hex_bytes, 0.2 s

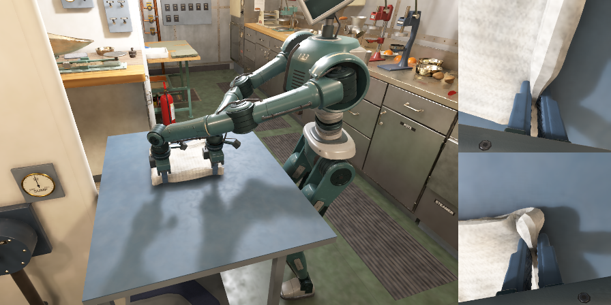R -59 647 921, -3 99 13, 28 14 -95, 8. L -248 650 869, -5 99 15, 29 15 -95, 8. Base. Camera 1490, 0 52 85, 100 0 0

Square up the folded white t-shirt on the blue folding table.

7FE7EF7B3800800800F4C8047F57BD800800800F53800800800
